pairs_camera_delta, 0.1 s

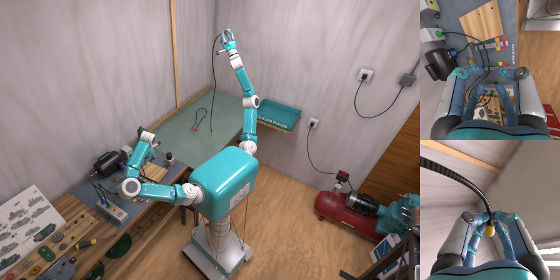R 90 -676 1518, -37 -93 6, 72 -32 -61, 14, tips 0 -10 122, 10 0 123, 0 18 123, -18 0 124. L -391 122 1480, -22 62 75, 97 14 17, 34, tips 0 24 123, 24 0 123, 0 -24 123, -24 0 123. Base. Camera 2226, 4 -76 -65

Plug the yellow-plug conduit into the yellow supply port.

R: position x=+0 y=-1 z=-1 rotation rx=+0.0 ry=+0.0 rz=+0.1 grip=-14 thumb thumb_x=+0 thumb_y=+23 thumb_z=-16 index index_x=-30 index_y=+0 index_z=-26 middle middle_x=+0 middle_y=-36 middle_z=-26 ring ring_x=+37 ring_y=+0 ring_z=-26 | L: position x=+0 y=+0 z=+0 rotation rx=-0.1 ry=+0.0 rz=+0.0 thumb thumb_x=+0 thumb_y=+0 thumb_z=+0 index index_x=+0 index_y=+0 index_z=+0 middle middle_x=+0 middle_y=+0 middle_z=+0 ring ring_x=+0 ring_y=+0 ring_z=+0
